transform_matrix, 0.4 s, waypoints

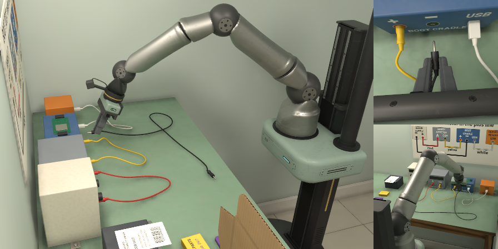R 732 -161 54, 44 1 -90, 2 -100 0, 10. Base. Camera 874 1077 743, -31 -82 -48, -94 33 4
matrix: 0.897 0.018 0.442 0.732 0.015 -1.000 0.009 -0.161 0.442 -0.001 -0.897 0.054; gripper: 0.010
base: 0.000 0.000 0.000

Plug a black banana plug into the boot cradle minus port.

matrix: 0.893 -0.001 0.450 0.740 0.000 -1.000 -0.001 -0.162 0.450 0.001 -0.893 0.051; gripper: 0.000
